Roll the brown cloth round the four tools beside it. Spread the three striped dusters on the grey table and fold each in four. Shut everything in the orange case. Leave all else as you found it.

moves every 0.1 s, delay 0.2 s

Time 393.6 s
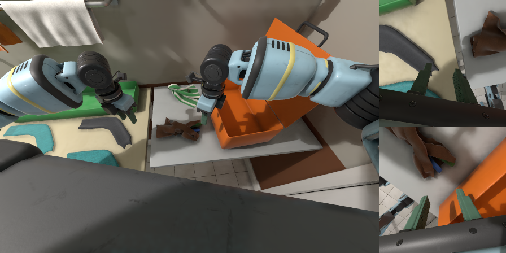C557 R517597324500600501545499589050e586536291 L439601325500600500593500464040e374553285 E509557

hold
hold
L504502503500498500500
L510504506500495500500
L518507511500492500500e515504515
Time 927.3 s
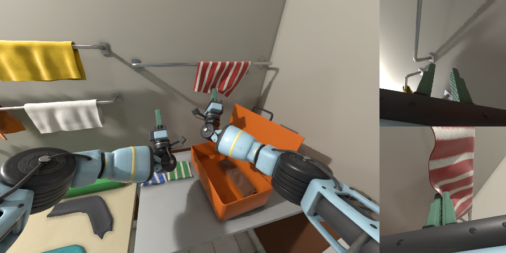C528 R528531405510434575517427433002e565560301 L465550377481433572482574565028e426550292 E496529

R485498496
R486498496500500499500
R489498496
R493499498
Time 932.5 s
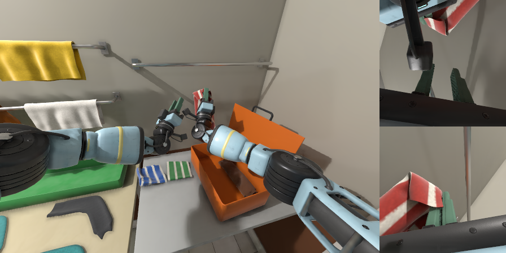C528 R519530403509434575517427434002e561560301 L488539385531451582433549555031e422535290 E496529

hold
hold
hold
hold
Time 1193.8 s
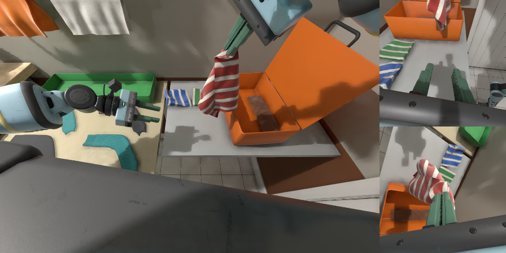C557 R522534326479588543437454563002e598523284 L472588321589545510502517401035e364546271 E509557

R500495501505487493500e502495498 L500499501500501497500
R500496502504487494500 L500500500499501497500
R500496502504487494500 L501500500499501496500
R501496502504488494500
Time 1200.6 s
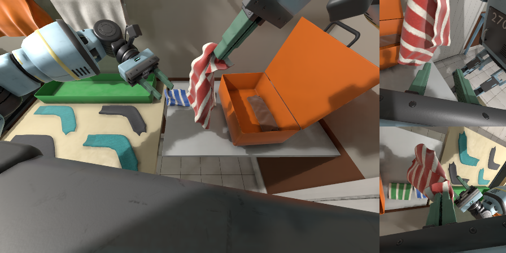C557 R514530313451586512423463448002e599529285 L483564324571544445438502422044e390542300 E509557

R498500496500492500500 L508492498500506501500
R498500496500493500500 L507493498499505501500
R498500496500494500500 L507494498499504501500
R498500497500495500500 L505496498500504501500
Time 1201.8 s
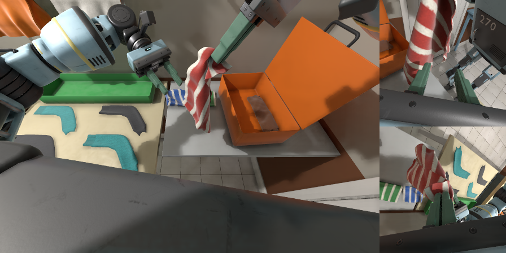C557 R513530310449586502434463435002e597531286 L489559323562545436428500431044e399541306 E509557

hold
hold
hold
hold
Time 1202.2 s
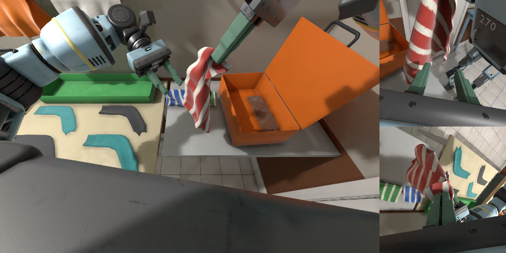C557 R513530310449586502434463435002e597531286 L489559323562545436428500431044e399541306 E509557

hold
hold
hold
hold
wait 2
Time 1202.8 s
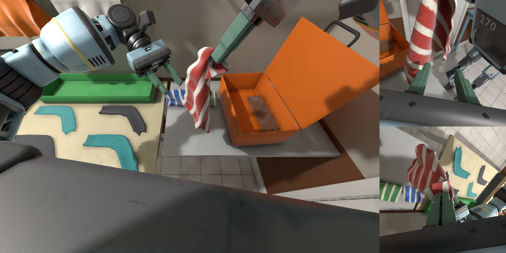C557 R513530310449586502434463435002e597531286 L489559323562545436428500431044e399541306 E509557

hold
L502501498
L503501496
L505502494
L506503492500500500497
L508504490
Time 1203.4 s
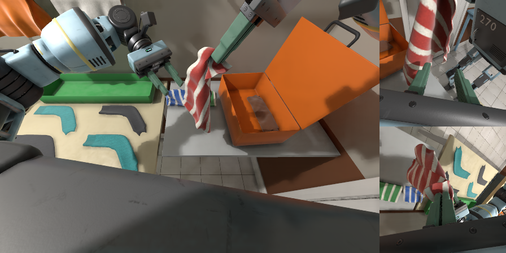C557 R513530310449586502434463435002e597531286 L489559321562545436428500431044e399541306 E509557

L509505489500500500497
L509505489
L509505490500500500496
L509506490
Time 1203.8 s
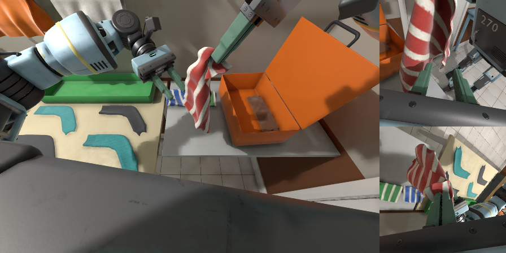C557 R513530310449586502434463435002e597531286 L493561317562545436428500431038e399543305 E509557

L509506490500500500497
L508506491
L508505492
L506504494
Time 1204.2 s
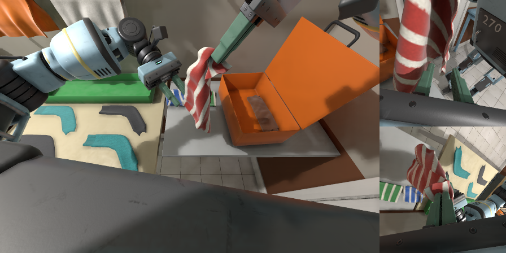C557 R513530310449586502434463435002e597531286 L497563313562545436428500431031e400544306 E509557

L504502496
L502501498
hold
hold
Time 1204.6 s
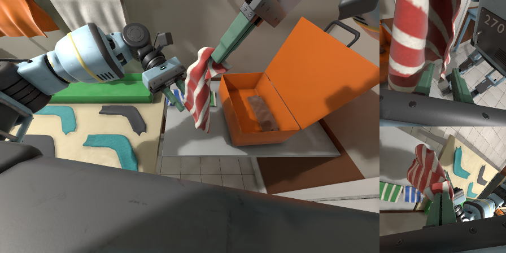C557 R513530310449586502434463435002e597531286 L499565310562545436428500431031e400545306 E509557

L500499500500500500483
L500498500500500500469
hold
hold
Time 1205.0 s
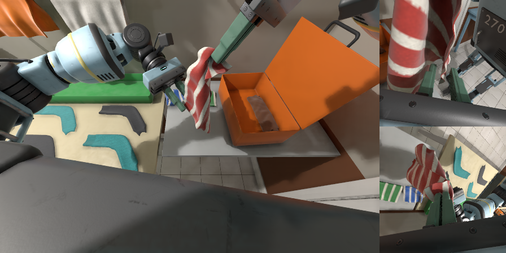C557 R513530310449586502434463435002e597531286 L499565310562545436428500431010e400545306 E509557

hold
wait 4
R499501500500501500500 L500500502500501501500
R498502500499502499500 L498499504501502502500
R496503500499503498500 L497498507503502502500
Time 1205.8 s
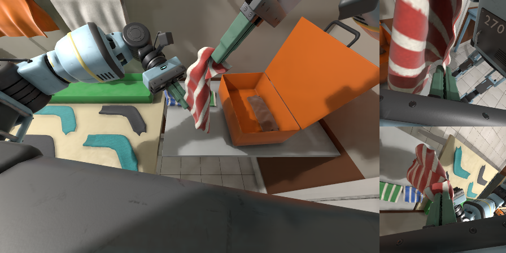C557 R513530310449586503433463435002e597531286 L499564311561546436428500431002e401545306 E509557

R495504500499504497500 L495497511504503503500e506489504
R493506500499505496500 L493496514505505504500e509487505
R493508500499506496500 L493496517506506504500e512488506
R492507499499507496500 L493496517506506505500
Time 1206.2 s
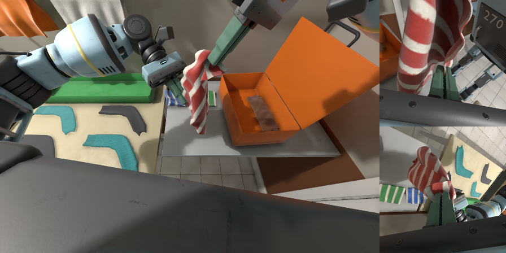C557 R511532310453588504428464440002e595529287 L497563315556552435424501435002e403541308 E509557

R492508500499507496500 L492496517506505505500
R492507500499507496500 L492495517506505505500
R492508500499507496500 L492496518506506505500
R493507500499507496500 L493496517506506505500
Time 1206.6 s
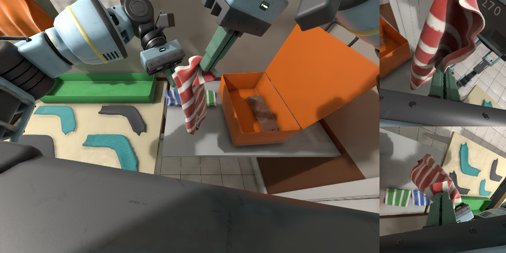C557 R507536310459591507420468449002e591528288 L494561323547561436419501441002e409536310 E509557

R493507499499507496500 L493496517507506505500
R492507499499506496500 L494496516507506504500
R492508500499506496500e492495502 L495497515507506504500
R492508500499506497500e494494501 L496498513508506504500
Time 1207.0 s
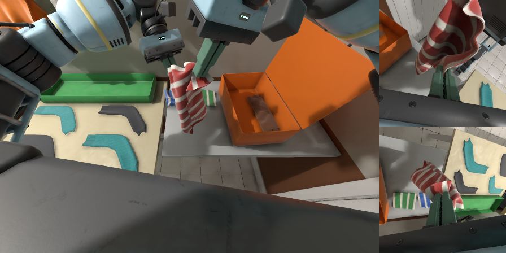C557 R504539309465593509414472458002e588526289 L491559330537570439414500449002e415532312 E509557

R492507500499506498500 L496498513509507504500
R492508500500506497500 L497498512509507504500
R492508500500506497500 L497499512508507504500
R492508500500506497500 L497498512508507503500
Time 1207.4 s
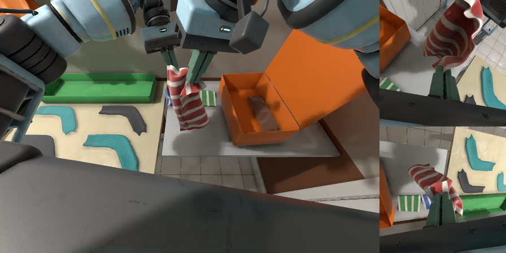C557 R501543310470595511409476466002e584524290 L489559336526579445409501458002e421528313 E509557

R492507500500506498500 L497498513509507503500
R492508500500506498500 L497498513509506504500
R492508500500506497500 L497498513509506504500e509488499
R492507500500506497500 L497498512509507503500e509488500
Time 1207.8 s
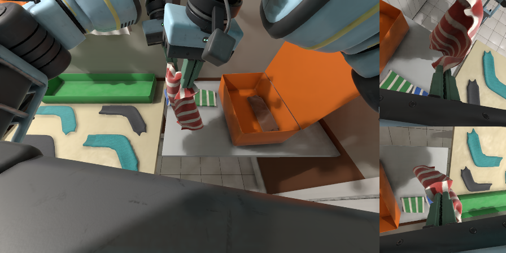C557 R497546310475596513406479474002e580524291 L487558342517587453406501467002e426524313 E509557

R492507500500505497500 L497498512509507503500
R493507500500505498500 L498499510509507502500
R493507500500505498500 L498499509509506502500
R493506500501504498500 L498498508509506502500
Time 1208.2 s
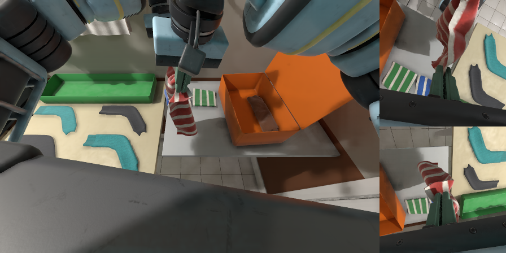C557 R494550310480597515403483482002e576523292 L486557347509593464403500477002e429520313 E509557

R492505500501504498500 L499498508510506502500
R492505499501504498500 L500499507510506501500
R493506500501504498500 L499499507510506501500
R493506500501504498500 L499499507509506501500
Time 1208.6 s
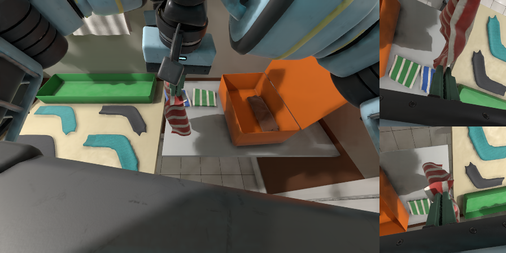C557 R491552310484597517402486488002e572523293 L486557350504597477401500486002e428518312 E509557

R493506500501504498500 L499499507509506501500
R494505500501503498500 L499499506508505501500
R495504500500503498500 L500499505507504501500
R496503500500502499500 L500499504505503501500
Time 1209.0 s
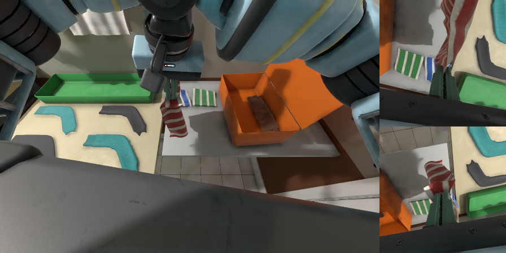C557 R488555310488597519401489493002e568522293 L485556353501599490400500495002e427516312 E509557

R497502500 L500499503503502500500
R499501500500501500500
hold
hold
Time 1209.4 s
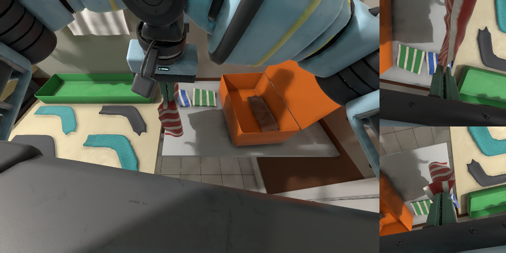C557 R487556310489598519401490496002e566522293 L485556354500600495400500498002e426516311 E509557

hold
hold
hold
hold
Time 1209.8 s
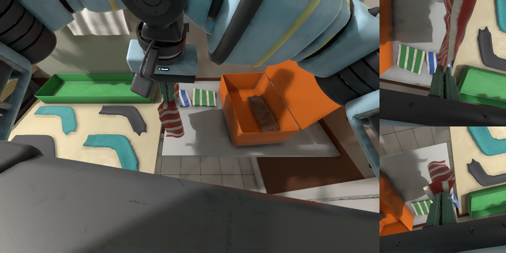C557 R487556310490598519401490496002e566522293 L485556354500600494400500498002e426516311 E509557

hold
hold
hold
hold
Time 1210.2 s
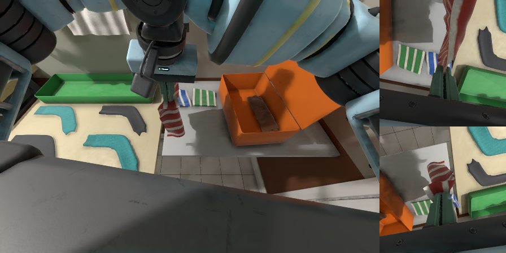C557 R487556310489598519401490496002e566522293 L485556354500600494400500498002e426516311 E509557

hold
hold
hold
hold
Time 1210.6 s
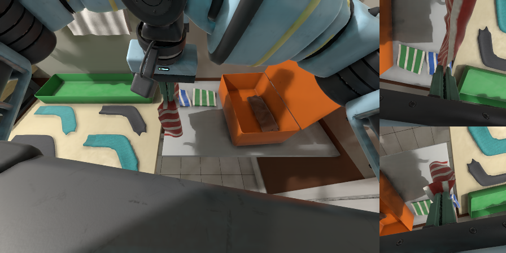C557 R487556310489598519401490496002e566522293 L485556354500600494400500498002e426516311 E509557

hold
hold
hold
hold
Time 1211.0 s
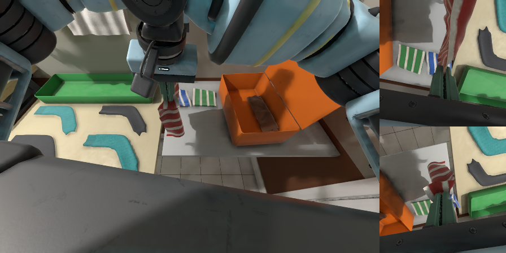C557 R487556310489598519401490496002e566522293 L485556354500600494400500498002e426516311 E509557

hold
hold
R499501500500500499500 L499501500
R497501500500500498500 L498501500501500500500
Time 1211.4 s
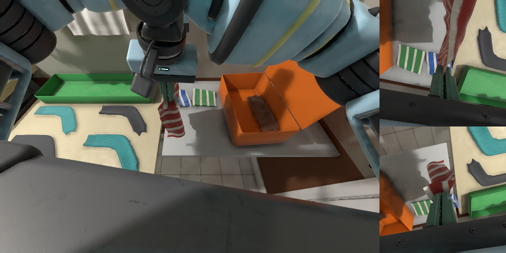C557 R487556310489598519401490496002e566522293 L485556354500600494400500498002e426516311 E509557

R495502500500500496500e490492499 L496502501e496498499
R494502500500500494500e487487498 L494502502501501500500e494497498
R493503499499501493500e483487498 L493503502501501500500
R492504499499501492500e480486496 L492503501502500500500
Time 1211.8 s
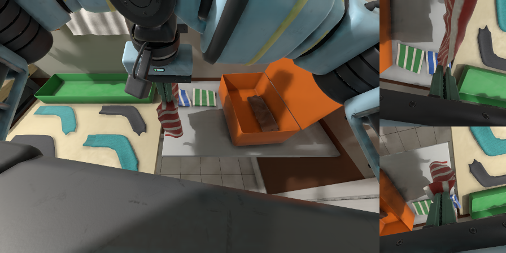C557 R485556310495598519400496496002e562519293 L484556355500600496400500498002e424515311 E509557

R491504500499500491500e476488496 L492504502
R491504500499500492500e478488495 L491504502501500500500
R493502500499501494500 L492503502502500500500
R496503500500501495500 L493505502
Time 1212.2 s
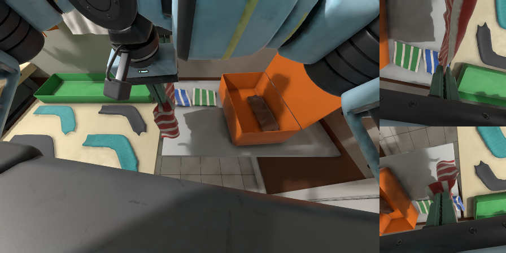C557 R481557310507598517400508497002e553513291 L480557355500600498400500498002e421515310 E509557

R498501500500500497500 L496502501
hold
R500500500
hold
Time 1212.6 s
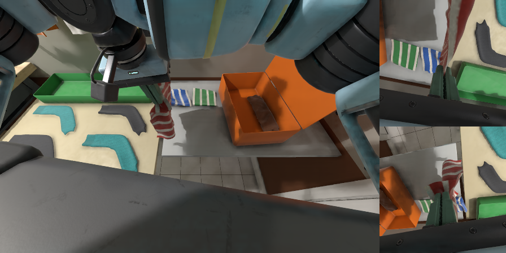C557 R480558310512598517401512497002e549512290 L478558355500600499400500498002e418516310 E509557

hold
hold
hold
hold
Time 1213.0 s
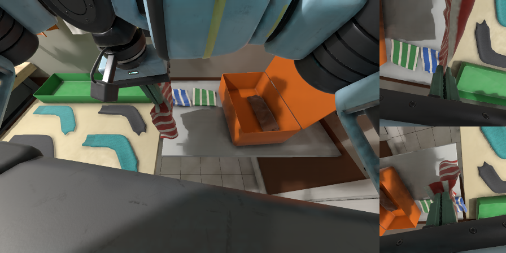C557 R480558310512598517401512497002e549512290 L478558355500600499400500498002e418516310 E509557

hold
hold
hold
hold
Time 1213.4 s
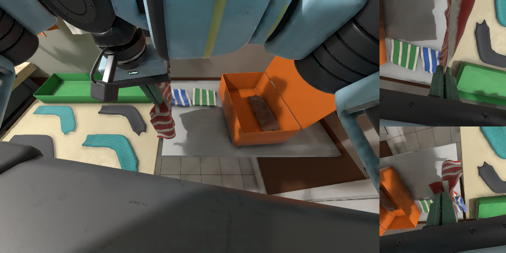C557 R480558310512598517401512497002e549512290 L478558355500600499400500498002e418516310 E509557

hold
hold
hold
hold
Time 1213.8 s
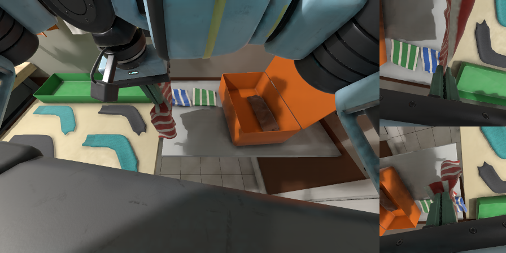C557 R480558310512598517401512497002e549512290 L478558355500600499400500498002e418516310 E509557

hold
hold
hold
hold
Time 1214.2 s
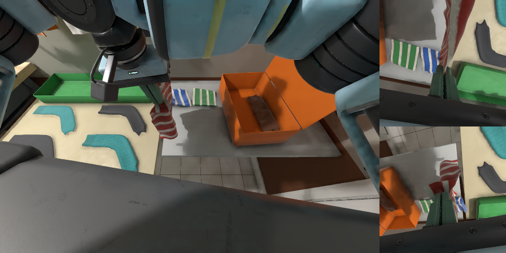C557 R480558310512598517401512497002e549512290 L478558355500600499400500498002e418516310 E509557

hold
hold
hold
hold
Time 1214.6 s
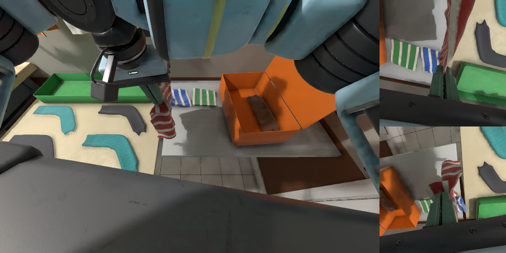C557 R480558310512598517401512497002e549512290 L478558355500600499400500498002e418516310 E509557

hold
hold
hold
hold
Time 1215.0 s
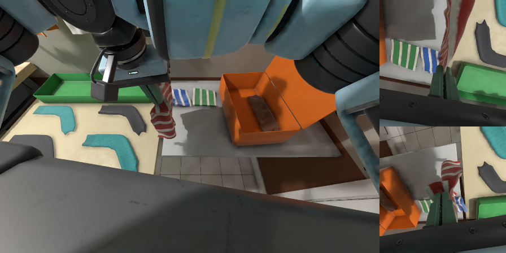C557 R480558310512598517401512497002e549512290 L478558355500600499400500498002e418516310 E509557

hold
hold
hold
hold
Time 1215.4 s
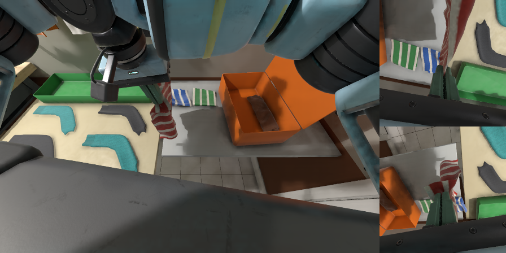C557 R480558310512598517401512497002e549512290 L478558355500600499400500498002e418516310 E509557

R499501500500500501500 L498500500501500500500
R496501500500500503500e502498500 L497501501
R493502500500500505500e503498500 L495501501501500500500
R491504500499500507500e504501501 L493502501501500500500
R488506500499500510500e508508503 L490504501501500500500
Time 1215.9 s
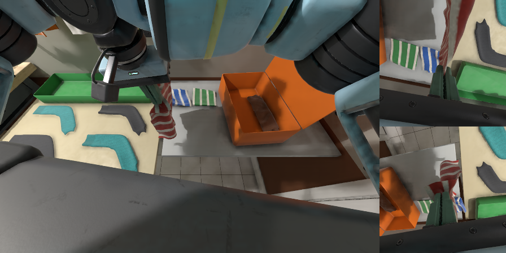C557 R479559310509598517400509497002e550512290 L477559356500600500400500498002e417516310 E509557

R486504500499500512500 L488502501502500500500
R486505499499500512500 L488503501502500500500
R486506500499500511500 L489503501502501500500
R488507500499500510500 L491505502502501500500
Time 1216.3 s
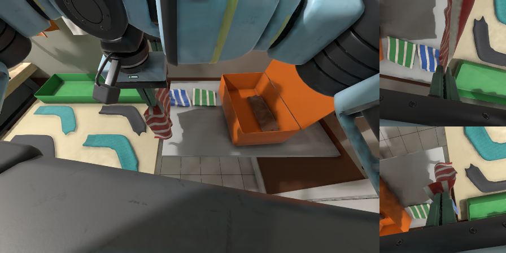C557 R474561310494599515400495497002e553516292 L473560356500600502400500498002e412517309 E509557

R491510500499500508500 L494507501502500501500
R495513500499500506500 L497510501502500502500
R499515501499500504500 L500513501502500502500
R502516500499500502500 L502515501501500502500
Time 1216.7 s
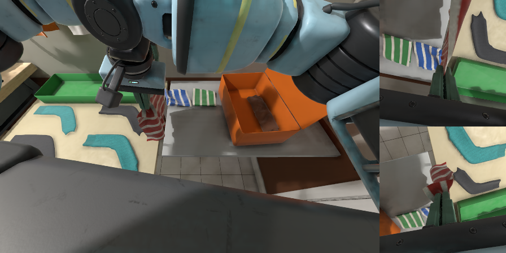C557 R469565310481597514402481497002e555522293 L470563357499600505400499498002e410518308 E509557

R503518500499500501500 L504516501501500503500
R507519500499500501500 L508517500502500503500
R511520501 L511519500502500502500
R514520501499500501500 L514520501501500502500
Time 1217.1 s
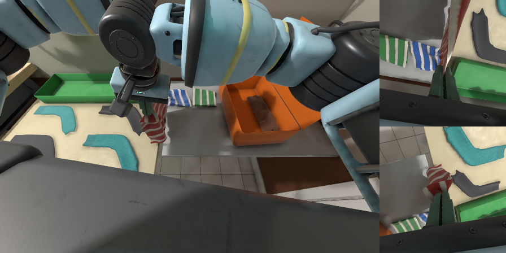C557 R470572309478597512402478498002e558527294 L471569357495600508400495498002e412521309 E509557

R516521501e518510500 L516521501501500502500e515504506
R518522501 L517521500501500503500
R518521501 L517521500501500503500
R518522500499500501500 L517522500501500502500
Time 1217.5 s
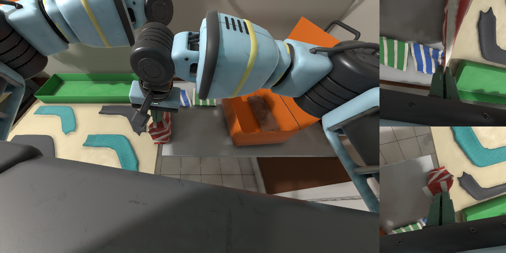C557 R476581310477597511403477498002e566532294 L477578357492599509400492498002e418524312 E509557

R518521501 L517521501501501502500
R518521501 L517522501501501502500
R518521501 L518521501501500502500
R519521501 L518520500501500501500
